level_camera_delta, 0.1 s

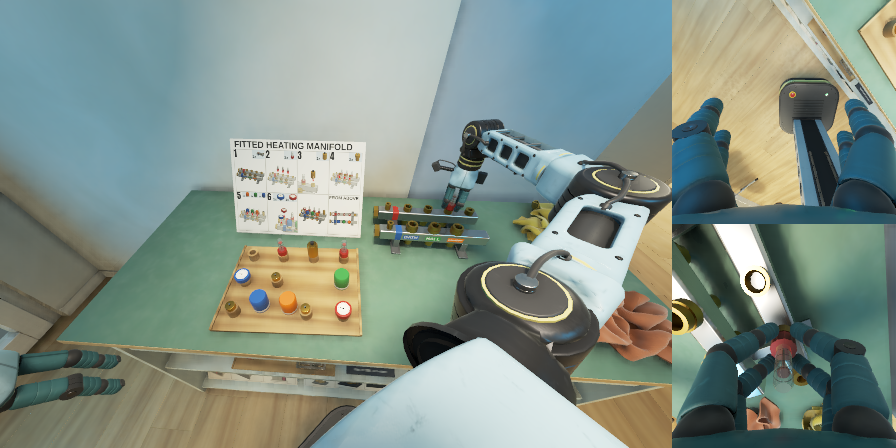R 365 444 556, 1 100 0, 46 0 89, 9, tips 19 -12 131, 19 13 131, -19 14 131, -19 -14 131. L -347 346 33, 0 100 0, 75 0 66, 112, tips 19 66 131, 19 -66 131, -19 -66 131, -19 66 131. Base. Head -41 44. Camera 554, 0 69 72, 100 0 0

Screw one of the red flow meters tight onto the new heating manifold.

R500500500499459500492t500505500i500496499m500496500r500505500 L500500500500500500500 B500500500
